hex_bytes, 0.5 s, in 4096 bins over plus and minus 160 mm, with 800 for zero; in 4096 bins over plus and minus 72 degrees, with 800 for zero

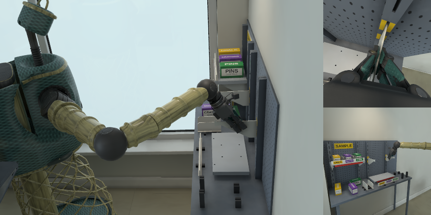R 260 860 1347, 59 81 -5, -10 1 -100, 3. Base. Camera 1898, -4 48 88, 100 9 0

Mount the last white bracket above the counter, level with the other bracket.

83280181D7FB7F67FFFFF800800800
